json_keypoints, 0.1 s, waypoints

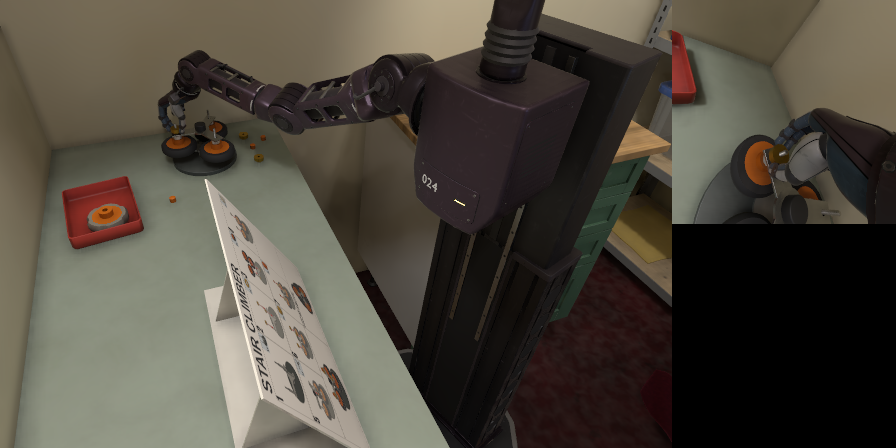R 268 -756 104, -1 1 -100, 39 -92 -1, 24, tips 11 22 104, 20 57 105, 5 59 105, -8 33 53, -18 33 48. Base. Camera 629 371 746, -47 -60 -65, -80 61 2
{"arm": {"points": [268.7, -756.6, 224.4, 259.2, -735.7, 104.6, 276.5, -775.9, 104.2], "thumb": [11.4, 21.6, 104.4], "index": [20.2, 56.7, 105.5], "middle": [5.0, 59.2, 104.8], "ring": [-8.3, 33.1, 53.1], "little": [-18.2, 32.7, 47.9]}, "base": [0.0, 0.0, 0.000]}

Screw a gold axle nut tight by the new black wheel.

{"arm": {"points": [268.1, -758.0, 224.5, 258.1, -748.5, 104.5, 278.7, -765.9, 104.4], "thumb": [12.9, 23.4, 104.4], "index": [19.7, 54.4, 105.3], "middle": [5.0, 56.2, 104.8], "ring": [-8.8, 33.4, 55.3], "little": [-18.1, 32.5, 49.6]}}
